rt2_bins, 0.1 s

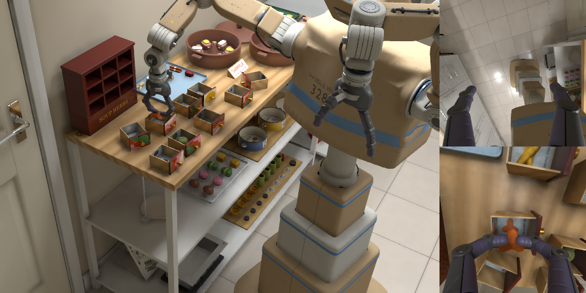R 314 -560 54, 0 0 -100, -34 94 0, 11, tips 0 -15 130, 0 12 131. L 364 187 418, 0 0 -100, 0 -100 0, 126, tips 0 75 146, 0 -74 147. Base. Camera 1266 681 1158, -56 -55 -62, -72 69 4

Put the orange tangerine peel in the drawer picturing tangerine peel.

0 128 128 126 128 128 128 255 128 128 128 128 128 128 128 128 128 128 128 128 0 128 128 128 128 128 128 128 128 128
